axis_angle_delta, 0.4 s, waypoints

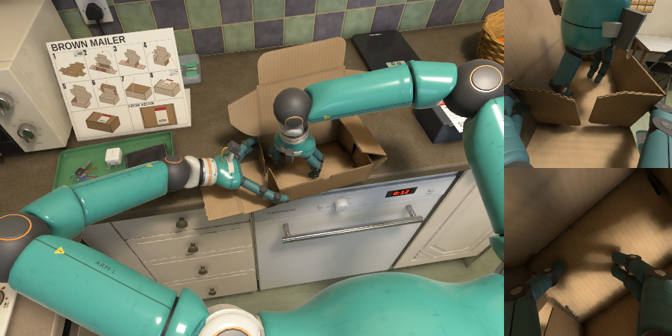R 482 37 966, 17 -12 -98, -46 -89 3, 66, tips 0 -42 146, 12 41 147, -12 41 146. L 461 99 994, 16 -92 -35, -99 -16 -1, 126, tips 0 86 138, 12 -94 134, -12 -88 137. Base. Camera -15 184 1617, 62 -5 -79, -14 -99 -5

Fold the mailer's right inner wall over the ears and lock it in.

right position: 0.0 0.0 -0.8; rotation: -0.81 0.53 -0.25 0.4; gripper: 6.8; thumb: 0.0 -0.2 0.1; index: 0.0 0.0 0.0; middle: 0.0 -0.1 0.1
left position: 0.0 0.0 -0.1; rotation: 0.14 0.87 -0.46 0.1; thumb: 0.0 -0.8 0.4; index: 0.0 0.6 0.3; middle: 0.0 0.9 0.5
base: 0.0 0.0 0.0
